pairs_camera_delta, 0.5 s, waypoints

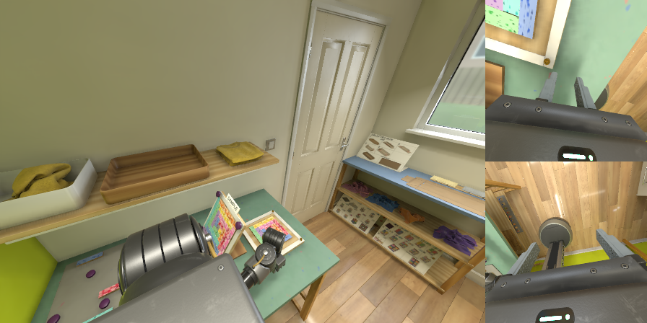R 493 413 65, 0 88 47, 49 41 -77, 110. L 132 486 750, 4 85 52, 58 41 -70, 35. Base. Head 61 28. Camera 849, 0 -88 -47

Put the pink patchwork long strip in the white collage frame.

R: position x=+0 y=+0 z=+0 rotation rx=+0.0 ry=+0.0 rz=-0.1 | L: position x=-30 y=+9 z=-15 rotation rx=+0.2 ry=-0.2 rz=-0.2 | base forward=+0 left=+0 turn_left=+0.0 | head pan=-0.1 tilt=+0.1
